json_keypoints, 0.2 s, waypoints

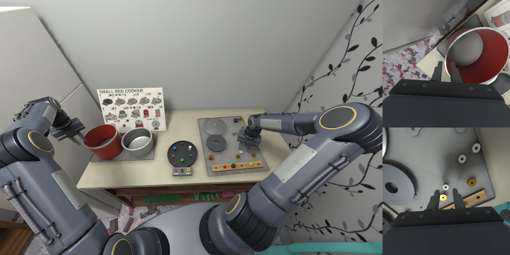R 384 -426 863, 0 0 -100, -57 -82 0, 32. L 578 437 966, -1 0 -100, 55 -83 0, 18. Base. Head -14 47. Camera 50 -20 1505, 66 -17 -74, -25 -97 0
{"right": {"points": [383.4, -425.9, 983.4, 398.5, -404.6, 863.4, 368.8, -447.4, 863.4]}, "left": {"points": [579.1, 437.4, 1085.7, 588.8, 421.4, 965.6, 567.5, 453.3, 965.8]}, "base": [0.0, 0.0, 0.000], "head": [-0.251, 0.825]}

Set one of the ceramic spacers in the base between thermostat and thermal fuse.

{"right": {"points": [383.6, -424.9, 983.7, 398.7, -403.6, 863.7, 369.0, -446.3, 863.7]}, "left": {"points": [579.1, 437.5, 1085.6, 588.8, 421.4, 965.6, 567.6, 453.4, 965.7]}, "base": [0.0, 0.1, 0.000]}
